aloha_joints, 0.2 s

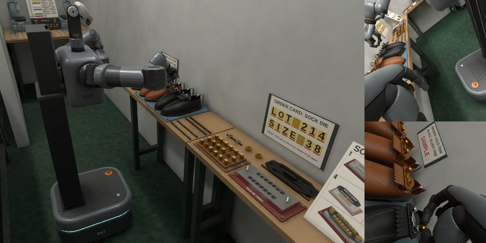R joints 79 75 -79 135 45 -52 39, 543 -71 907, 36 -16 -92, 62 78 11, 0, tips 16 33 107, 25 55 109, 6 45 65, -13 42 58. L joints -43 54 61 129 120 -104 -67, 250 440 876, 2 0 -100, -21 98 0, 45, tips 17 -4 124, 27 -88 125, 6 -44 75, -13 -40 66. Torso joints 509. Base. Camera -140 -1425 1485, 42 77 -48, 88 -47 3
[-0.754, 0.950, 1.073, 2.256, 2.091, -1.817, -1.165, 0.47, 0.017, -0.004, 0.124, 0.027, -0.088, 0.125, 0.006, -0.044, 0.075, -0.013, -0.040, 0.066, 1.370, 1.307, -1.385, 2.354, 0.782, -0.913, 0.674, 0.00, 0.016, 0.033, 0.107, 0.025, 0.055, 0.109, 0.006, 0.045, 0.065, -0.013, 0.042, 0.058, 0.509, 0.000, 0.000, 0.000]

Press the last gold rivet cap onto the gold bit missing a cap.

[-0.755, 0.949, 1.072, 2.256, 2.090, -1.817, -1.166, 0.47, 0.017, -0.004, 0.124, 0.027, -0.088, 0.125, 0.006, -0.044, 0.074, -0.013, -0.040, 0.067, 1.454, 1.081, -1.410, 2.259, 0.742, -1.101, 0.846, 0.00, 0.018, 0.036, 0.106, 0.025, 0.051, 0.107, 0.006, 0.045, 0.065, -0.013, 0.042, 0.058, 0.509, 0.000, 0.000, 0.000]
